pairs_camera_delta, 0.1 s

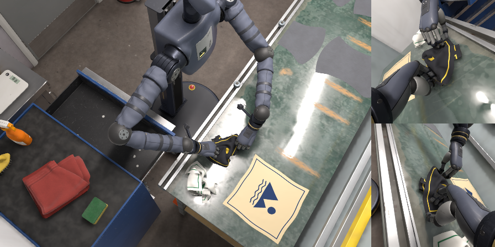R 111 139 1636, 6 38 92, 98 -18 1, 32, tips 15 24 123, 21 71 125, 4 71 125, -13 69 122, -28 71 110. L 277 97 1651, 0 39 92, 60 -74 31, 0, tips 14 -54 118, 23 -60 125, 3 -58 125, -12 -53 121, -27 -55 109. Base. Camera 1581, -2 -38 -92

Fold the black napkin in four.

R: position x=+0 y=+1 z=+3 rotation rx=+0.2 ry=+0.2 rz=-0.1 grip=-29 thumb thumb_x=+2 thumb_y=+22 thumb_z=-6 index index_x=+0 index_y=-12 index_z=-3 middle middle_x=+0 middle_y=-7 middle_z=-2 ring ring_x=+0 ring_y=-3 ring_z=+0 little little_x=+0 little_y=-3 little_z=+0 | L: position x=+1 y=+1 z=+5 rotation rx=+0.4 ry=+0.3 rz=-0.1 thumb thumb_x=+7 thumb_y=-23 thumb_z=-16 index index_x=-3 index_y=+23 index_z=-10 middle middle_x=+1 middle_y=+12 middle_z=-6 ring ring_x=+0 ring_y=+0 ring_z=+0 little little_x=+0 little_y=+0 little_z=+0 | base forward=+0 left=+0 turn_left=+0.0
